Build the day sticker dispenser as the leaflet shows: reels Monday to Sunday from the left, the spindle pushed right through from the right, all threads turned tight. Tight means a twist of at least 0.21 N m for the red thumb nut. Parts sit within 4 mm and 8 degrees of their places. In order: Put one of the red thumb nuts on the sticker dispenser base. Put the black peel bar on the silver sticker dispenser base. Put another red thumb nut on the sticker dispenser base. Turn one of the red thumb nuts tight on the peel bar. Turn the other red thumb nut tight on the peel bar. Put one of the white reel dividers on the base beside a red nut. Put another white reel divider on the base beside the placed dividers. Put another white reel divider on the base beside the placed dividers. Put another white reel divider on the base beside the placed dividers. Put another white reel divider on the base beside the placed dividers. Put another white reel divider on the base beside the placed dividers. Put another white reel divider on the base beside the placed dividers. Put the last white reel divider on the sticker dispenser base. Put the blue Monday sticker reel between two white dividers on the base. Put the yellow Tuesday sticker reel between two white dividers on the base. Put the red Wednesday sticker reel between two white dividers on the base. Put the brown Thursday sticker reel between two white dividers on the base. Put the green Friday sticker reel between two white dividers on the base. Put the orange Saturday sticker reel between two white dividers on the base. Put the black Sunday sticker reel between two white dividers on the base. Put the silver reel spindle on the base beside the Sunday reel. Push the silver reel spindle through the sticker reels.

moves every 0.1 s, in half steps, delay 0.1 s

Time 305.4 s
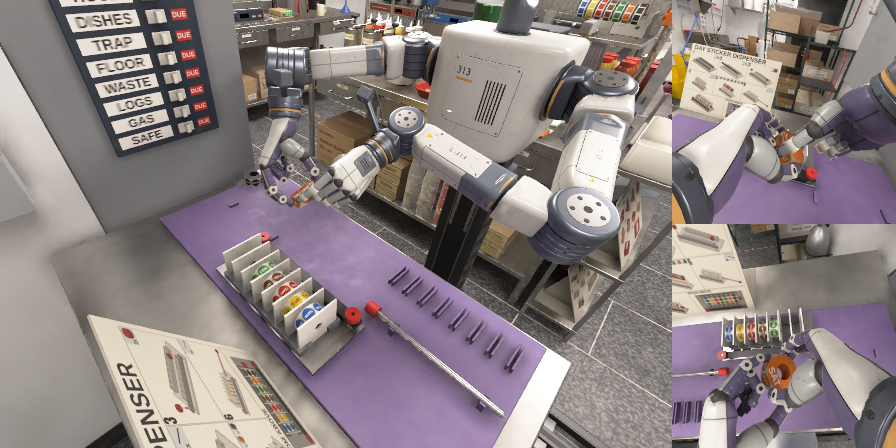C541 R488596381559574468419549467051t514511624i524577626m506578625r490542556l478542551e475568486 L491596380423564508526519595034t515488625i515420626m506457571r490460563l479461557e596585347

Rt501500500i500501500m500499500 Lm500500497r500500497l501499498
Rt500498500i500502500m500502500 Lm500500497l500500498
Rt500496500i500504500m500504500 Lm500500497r500500497l500500498
Rt500490500i500513500m500512500r500499502l500499501 Lm500500497r500500497l500500498
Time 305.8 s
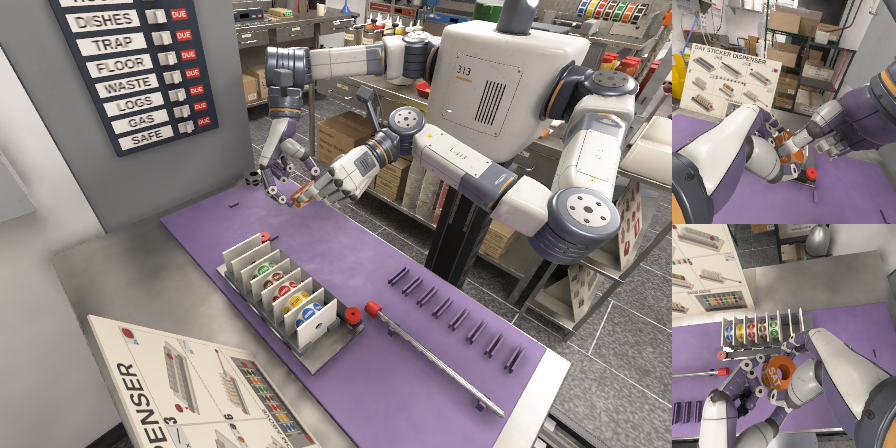C541 R488596381559574468419549467056t514509624i524579626m506580626r490542556l478542551e475568486 L491596380423564508526519595034t515488625i515421625m506457568r490460560l479461555e596585347

Rt501491500r500497503l501497503
Rt501496500i500508500r500498506l500499504 Lm500500497r500499498l500499498
Rt501501500m501502500r500499504l501499503
R489488506r500500503l500501504
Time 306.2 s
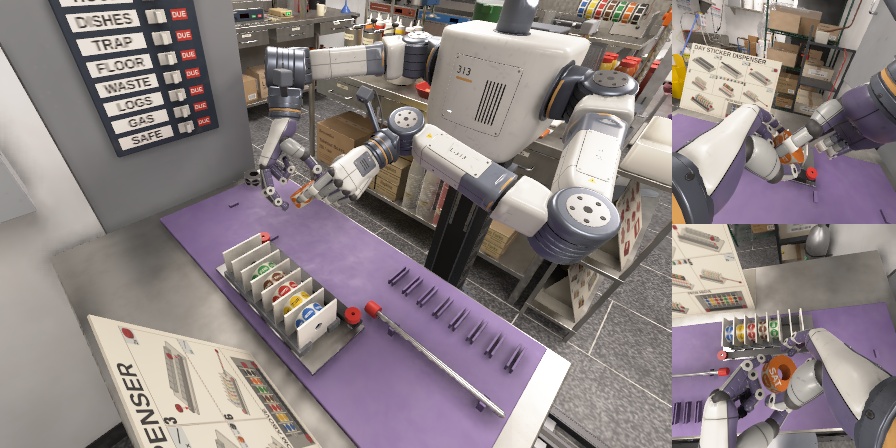C541 R488596381559574468419549467073t515502624i524590626m506591626r490540561l478540555e475568486 L491596380423564509526519595034t515488625i515421625m506456564r490459558l479460552e596585347

R472466515r500500502l501499504 Lm500499498r499499499l500499499
R454458537501498504500r500500502l500499504 L495500495499504494500
R444472561504494511500r500500502 L484502489496508487500
R444500581505490517500r500500502 L472506483492512477500m500499500r500499499l500499499
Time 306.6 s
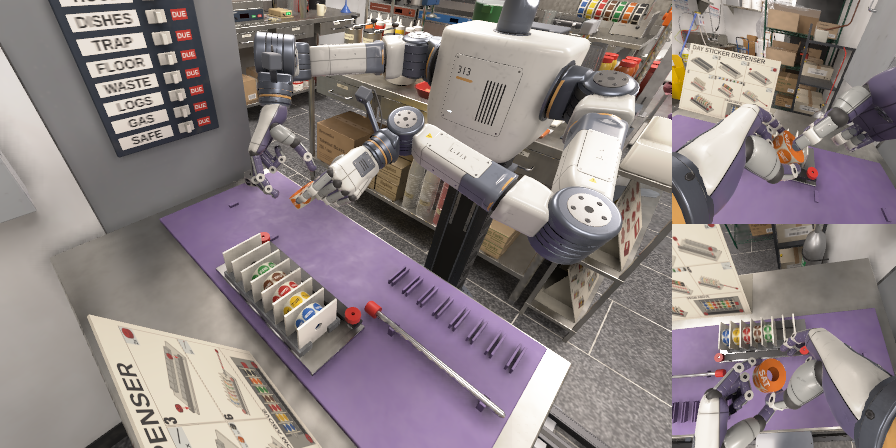C541 R480590387557577470418547466072t515503624i524590626m507590626r490540563l478539559e474566491 L490596379426567510529519594035t515488625i515421625m506455563r490459557l478459552e596584346

R449524591506486523500r500500502 L463508478490514469500
R454540594509484525500r500500502e504502587 L461508475488516466500e476454502
R458544591509484525500e508500586 L460508473488516466500e471450507
R460546591509486525500 L461508475488518466500
